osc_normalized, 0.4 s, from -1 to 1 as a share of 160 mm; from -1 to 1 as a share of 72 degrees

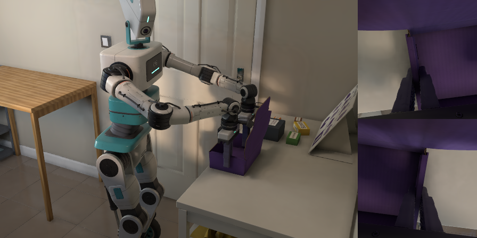R 533 -191 881, 1 0 -100, -19 -98 0, 9. L 578 40 873, 1 0 -100, -18 -98 0, 9. Base. Camera 758 -1633 1694, -27 88 -39, 96 29 0

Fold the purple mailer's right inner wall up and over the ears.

[0.001, 0.000, 0.026, 0.000, -0.006, 0.002, 0.62, 0.002, -0.001, 0.025, 0.000, 0.004, 0.001, 0.62, 0.000, 0.000, 0.000]
